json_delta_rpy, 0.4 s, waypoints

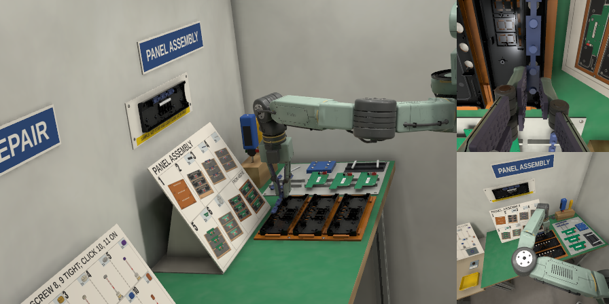R 692 143 58, 2 -12 -99, 99 12 0, 14. Base. Camera -59 1842 694, 45 -85 -27, -89 -44 -13

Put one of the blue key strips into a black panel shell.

{"arm": {"position": {"x": -1.5, "y": 16.6, "z": 0.2}, "rotation": {"roll": -0.4, "pitch": -0.1, "yaw": 0.3}, "grip": 0.08}, "base": {"forward": 0.1, "left": 0.0, "turn_left": 0.0}}
